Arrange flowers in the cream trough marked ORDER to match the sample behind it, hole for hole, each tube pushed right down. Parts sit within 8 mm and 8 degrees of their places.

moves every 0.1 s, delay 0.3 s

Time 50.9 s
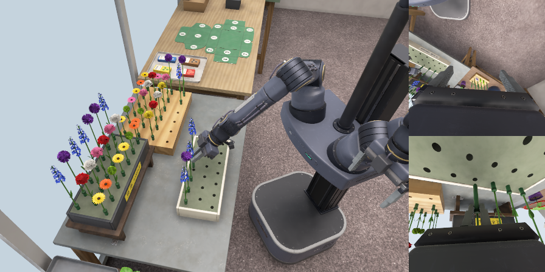C549 R487757443435574486522500402013e573651451 L606672356483598493536500407110e688626391

R501525500
R500526501
R500523502
R500519501
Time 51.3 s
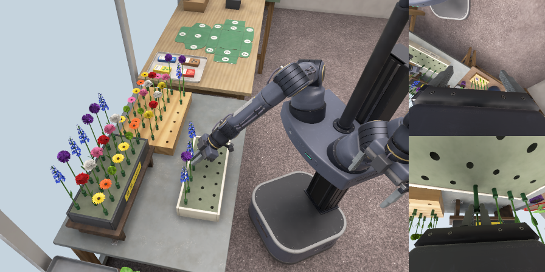C549 R487764444435575485522499402013e571656449 L606672356483598493536500407110e688626391

R501512501
R501506501500500500513
hold
R501501501500500500500
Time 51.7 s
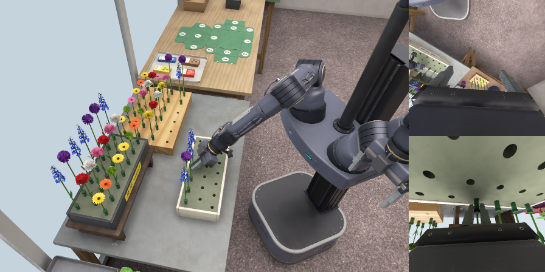C549 R487773444435575485522499402013e570665445 L606672356483598493536500407110e688626391

hold
hold
hold
hold
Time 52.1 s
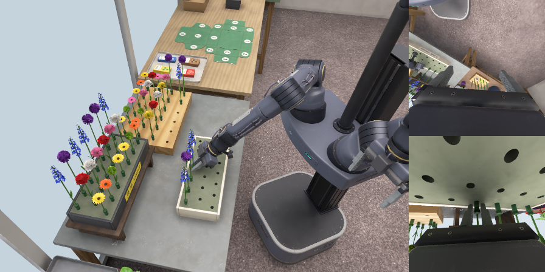C549 R487774444435575485522499402024e570667444 L606672356483598493536500407110e688626391

hold
hold
hold
hold
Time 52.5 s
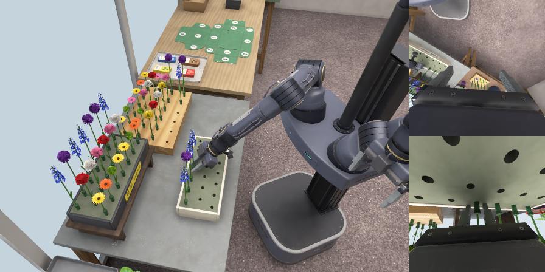C549 R487774444435575485522499402026e570667444 L606672356483598493536500407110e688626391

R501498501
R505494502
R510488503
R519478505
R526470509e525473501
